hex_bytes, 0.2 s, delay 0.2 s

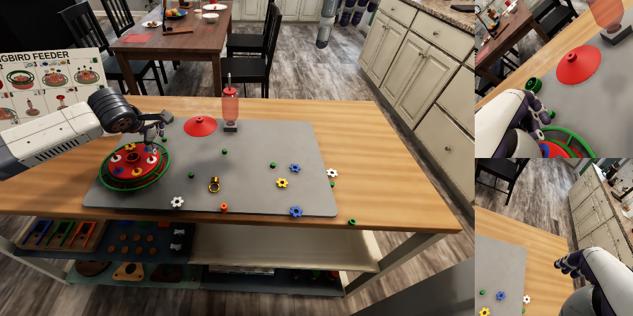R 139 100 364, 0 100 0, 46 0 89, 96, tips 15 -12 123, 21 106 124, 4 106 125, -13 107 122, -28 104 102. L -237 453 495, 0 100 3, -5 3 -100, 26, tips 16 -18 107, 16 -76 108, 6 -44 74, -10 -41 66, -21 -39 59. Base. Head 2 46. Camera 543, 0 72 69, 100 0 0

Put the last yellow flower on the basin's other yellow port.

800800800800800800000800800800800800800800800800800800800800800800A938748038017FF83CBA8800800800800800800800800800800800800800800800800800800800800
